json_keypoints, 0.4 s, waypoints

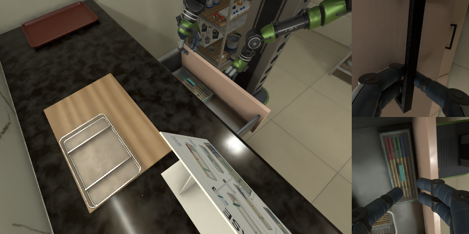R 435 -53 240, -11 -1 -99, -99 6 11, 19, tips 0 -19 145, 12 18 147, -12 18 146. L 340 107 76, 82 0 -58, -58 0 -82, 0, tips 0 6 142, 12 0 144, -12 -1 143. Base. Camera 869 455 773, -26 -43 -86, -79 61 -6
{"right": {"points": [448.9, -52.2, 359.1, 454.7, -54.3, 237.7, 415.9, -52.0, 242.0], "thumb": [0.0, -18.7, 145.2], "index": [11.5, 17.5, 147.0], "middle": [-11.5, 17.6, 146.4]}, "left": {"points": [241.9, 107.6, 145.3, 334.2, 107.1, 68.0, 345.7, 107.1, 84.4], "thumb": [0.0, 5.6, 142.0], "index": [11.5, -0.5, 143.5], "middle": [-11.5, -0.7, 143.4]}, "base": [0.0, 0.0, 0.000]}

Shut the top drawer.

{"right": {"points": [401.0, -136.3, 401.7, 410.4, -139.4, 280.4, 372.0, -130.4, 283.7], "thumb": [0.0, -19.0, 145.2], "index": [11.5, 17.6, 147.0], "middle": [-11.5, 17.7, 146.4]}, "left": {"points": [238.9, 107.3, 148.4, 331.3, 106.9, 71.2, 342.8, 106.8, 87.6], "thumb": [0.0, -16.0, 128.1], "index": [11.5, 14.7, 134.4], "middle": [-11.5, 13.1, 134.7]}}
